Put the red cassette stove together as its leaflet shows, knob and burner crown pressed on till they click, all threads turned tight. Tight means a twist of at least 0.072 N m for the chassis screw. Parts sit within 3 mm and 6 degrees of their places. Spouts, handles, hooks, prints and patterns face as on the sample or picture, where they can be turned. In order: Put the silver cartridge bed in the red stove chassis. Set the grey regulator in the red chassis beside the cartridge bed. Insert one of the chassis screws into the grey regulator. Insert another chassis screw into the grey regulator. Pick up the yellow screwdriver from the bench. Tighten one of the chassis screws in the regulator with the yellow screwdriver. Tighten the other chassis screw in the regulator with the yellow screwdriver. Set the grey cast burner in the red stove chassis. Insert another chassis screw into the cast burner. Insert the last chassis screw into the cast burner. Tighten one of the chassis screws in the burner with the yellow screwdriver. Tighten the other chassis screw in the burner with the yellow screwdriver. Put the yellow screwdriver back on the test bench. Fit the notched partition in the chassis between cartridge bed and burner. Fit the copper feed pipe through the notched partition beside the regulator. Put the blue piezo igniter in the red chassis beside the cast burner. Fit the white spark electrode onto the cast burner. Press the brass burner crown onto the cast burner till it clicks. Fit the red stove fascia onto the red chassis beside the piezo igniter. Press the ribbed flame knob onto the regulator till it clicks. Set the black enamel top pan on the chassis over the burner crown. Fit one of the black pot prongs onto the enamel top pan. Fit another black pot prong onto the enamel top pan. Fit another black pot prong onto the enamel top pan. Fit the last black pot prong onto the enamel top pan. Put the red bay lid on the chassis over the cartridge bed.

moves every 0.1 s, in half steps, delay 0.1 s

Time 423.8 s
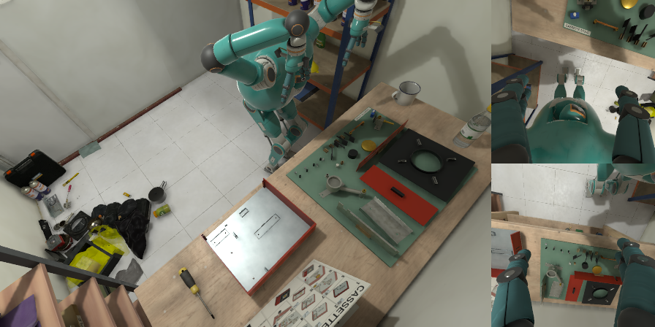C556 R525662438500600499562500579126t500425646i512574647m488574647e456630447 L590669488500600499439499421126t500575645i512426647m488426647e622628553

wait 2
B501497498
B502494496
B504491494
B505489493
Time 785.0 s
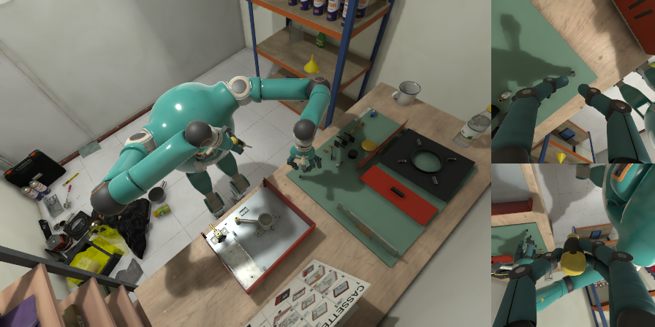C556 R468673387527583549432481571022t500479644i512517646m488520646e389644324 L528721386500600500401500513043t500516646i512485647m488427647e551683454

R494498494498502501500 L500502500500494500500
R482498483496506501500 L500502500500486500500e501490504
R464496467492512501500 L498504501500472500500e501476508
R447494452487516500500 L498504501499458498500
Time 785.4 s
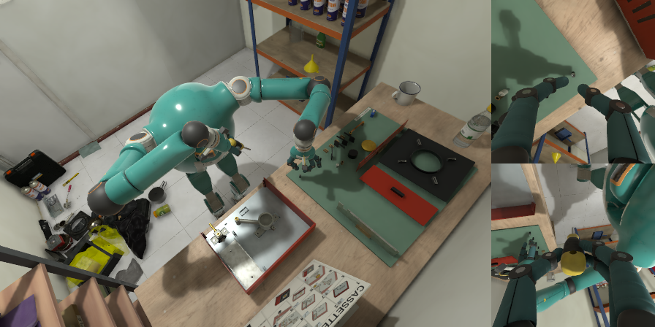C556 R464673383529585544436483575022t500479644i512517646m488520646e384644324 L528722386500600500400500502042t500515645i512485647m488426647e552681455

R435492441485520499500 L498504501499448498500
R428496433484522501500 L498510501500444500500
R425494432484524501500 L498510501500442500500
R425492432484524501500e407504518 L498510501500442500500
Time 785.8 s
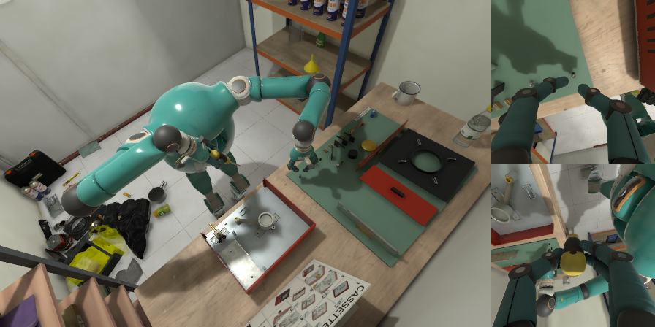C556 R448672369535589529449492586022t500479644i512517646m488520646e363644325 L527723386500600500408500461042t500515645i512485647m488426647e552680455

R428492433482522504500e413504522 L498508501499442498500
R428494433483524506500 L498508501501442497500
R428494433483524506500 L500508500502442499500
R428492433483524506500 L500506500500444500500
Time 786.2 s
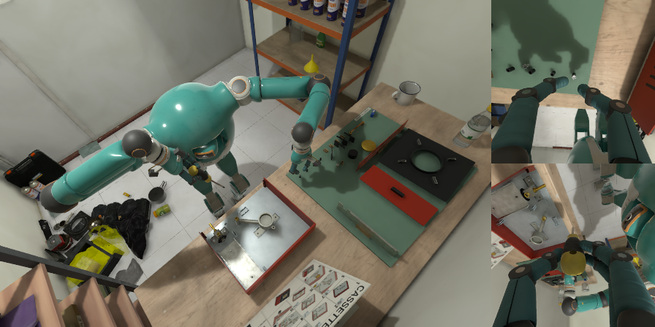C556 R432671354537592511466503594022t500479644i512517646m488520646e345646330 L527725386501600500433501425042t500515645i512485647m488426647e552681455

R426492434483524506500 L498508501499446498500
R426494434483524506500 L498508501499452498500
R428494433485522507500 L498504501500466500500
R430494432485522507500 L500502500502480499500
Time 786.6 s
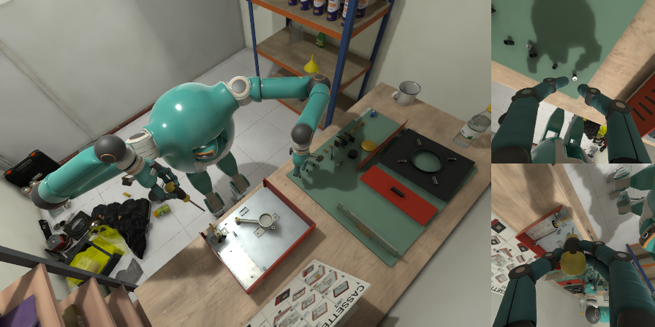C556 R416670339533594494483513598022t500479644i512517646m488520646e332651335 L527727386501600500463501407042t500515645i512485647m488426647e552681455

R428494433484524509500
R428494435484524509500 L500500500500498500500
R436494439486522509500 L500500500
R445494448488518508500
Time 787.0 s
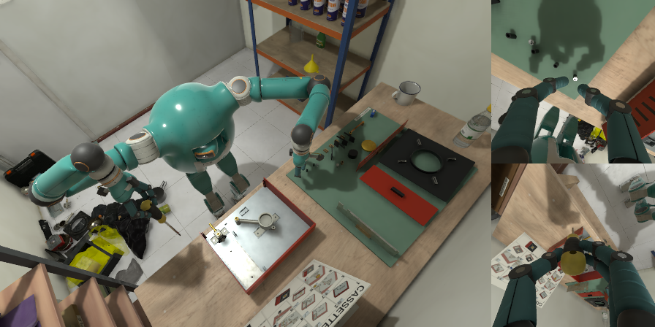C556 R402669325526594480497522598022t500479644i512517646m488520646e326654339 L527727386501600501467501406042t500515645i512485647m488426647e552681455

R460496462491514505500
R476498478495508504500
R491498490
R497498497498502501500
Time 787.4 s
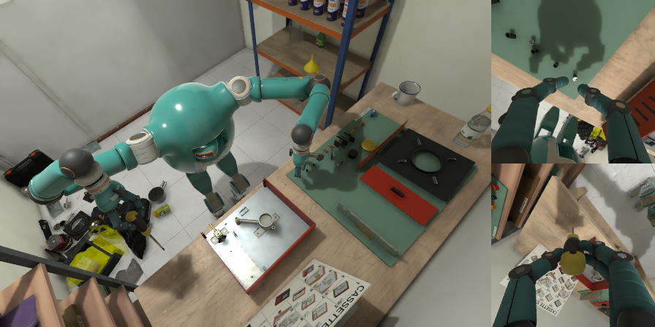C556 R394668318520594473504527596022t500479644i512517646m488520646e322656342 L527727386501600501467501406042t500515645i512485647m488426647e552681455

hold
hold
hold
R503500501 L497508499
L497516497
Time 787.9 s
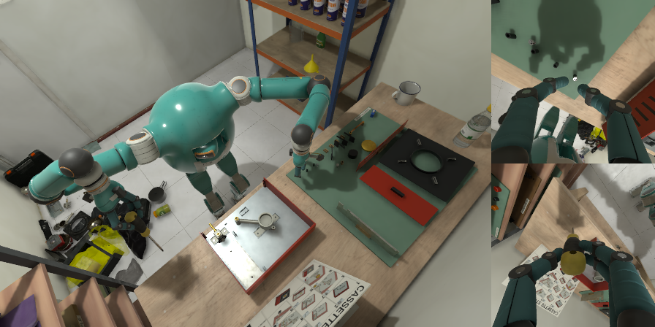C556 R394668318520594472505527596022t500479644i512517646m488520646e322656342 L527727386501600501467501406042t500515645i512485647m488426647e552682455

L497524497
L497530499
L498528501
L500520500
